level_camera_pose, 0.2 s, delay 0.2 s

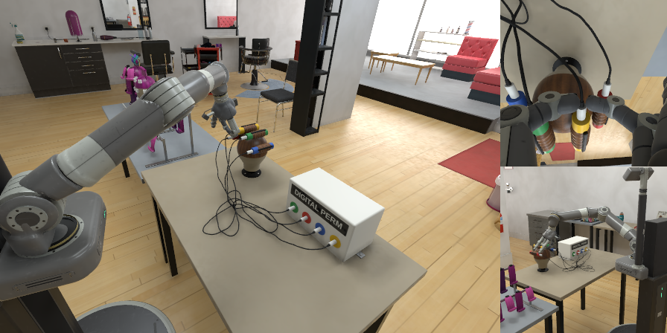R -73 499 1097, 18 96 22, -55 -9 83, 7, tips 0 -17 158, 30 112 167, 0 13 159, -30 114 166. Camera 724, 2 52 85, 100 -3 0
R482625524518596522445491583007t500500500i500500500m500500500r500500500

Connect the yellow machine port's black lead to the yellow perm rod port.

R482625524519596522445491583019t500495500i500513489m500507501r500511491
